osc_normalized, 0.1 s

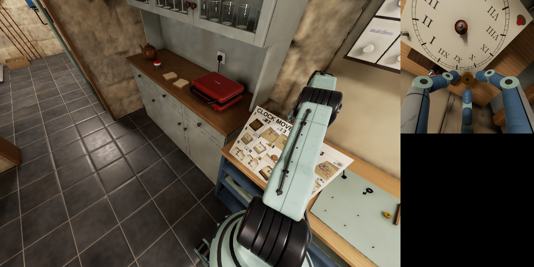R 174 -669 922, 1 0 -100, 100 8 1, 36, tips 0 -26 147, 22 13 146, -22 13 146. Base. Camera 32 160 1529, 51 -42 -75, -64 -77 0

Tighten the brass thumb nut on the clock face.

[-0.002, 0.000, -0.016, -0.003, -0.006, 0.354, 0.49, 0.000, 0.000, 0.000, 0.000, 0.000, 0.000, 0.000, 0.000, 0.000, 0.000, 0.000, 0.000]
